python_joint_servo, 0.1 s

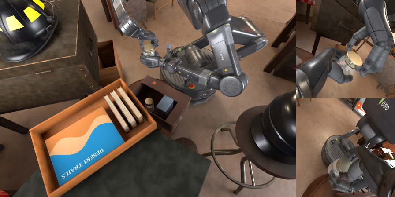R joints 103 -1 -92 93 -68 101 73, 363 51 590, 0 0 -100, -92 -40 0, 53, tips 14 13 124, 22 80 125, 4 81 125, -12 74 121, -28 88 110. L joints 7 53 -37 130 21 -7 80, 362 56 540, -3 -93 -37, -100 4 0, 63, tips 14 -8 124, 20 -86 125, 3 -86 125, -13 -86 122, -27 -87 110. Torso joints 37. Camera 495 774 1226, -6 -50 -86, -97 24 -7
right.servo_j([1.798, -0.015, -1.605, 1.616, -1.181, 1.757, 1.281])
right.gripper.move(0.053)
right.move_thumb(0.014, 0.013, 0.124)
right.move_index(0.022, 0.080, 0.125)
right.move_middle(0.004, 0.081, 0.125)
right.move_ring(-0.012, 0.074, 0.121)
right.move_little(-0.028, 0.088, 0.110)
left.servo_j([0.122, 0.924, -0.644, 2.272, 0.358, -0.116, 1.404])
left.gripper.move(0.063)
left.move_thumb(0.014, -0.008, 0.124)
left.move_index(0.020, -0.086, 0.125)
left.move_middle(0.003, -0.086, 0.125)
left.move_ring(-0.013, -0.086, 0.122)
left.move_little(-0.027, -0.087, 0.110)
torso.move(0.037)

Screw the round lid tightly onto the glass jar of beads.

right.servo_j([1.784, 0.057, -1.582, 1.661, -1.177, 1.653, 1.451])
right.gripper.move(0.038)
right.move_thumb(0.020, 0.051, 0.114)
right.move_index(0.021, 0.058, 0.120)
right.move_middle(0.005, 0.069, 0.122)
right.move_ring(-0.011, 0.070, 0.121)
left.servo_j([0.112, 0.921, -0.637, 2.273, 0.355, -0.114, 1.403])
left.gripper.move(0.049)
left.move_thumb(0.016, -0.046, 0.116)
left.move_index(0.020, -0.063, 0.122)
left.move_middle(0.004, -0.073, 0.123)
left.move_ring(-0.012, -0.080, 0.121)
left.move_little(-0.027, -0.088, 0.110)
